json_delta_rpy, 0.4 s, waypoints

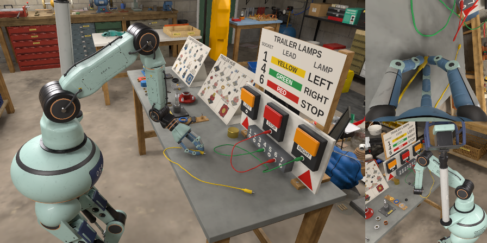R 490 133 838, 74 -38 -55, -16 -90 40, 11, tips 0 -14 147, 10 6 147, -13 8 147. Base. Camera 430 -835 1545, -2 87 -50, 100 2 1

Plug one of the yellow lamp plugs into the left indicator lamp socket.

{"arm": {"position": {"x": 0.5, "y": -0.5, "z": -0.6}, "rotation": {"roll": 0.0, "pitch": 0.5, "yaw": -0.5}, "grip": 0.00, "thumb": {"thumb_x": 0.0, "thumb_y": 2.0, "thumb_z": -1.5}, "index": {"index_x": -3.5, "index_y": -2.1, "index_z": -2.6}, "middle": {"middle_x": 4.6, "middle_y": -4.1, "middle_z": -2.8}}, "base": {"forward": -0.4, "left": -0.1, "turn_left": 0.0}}
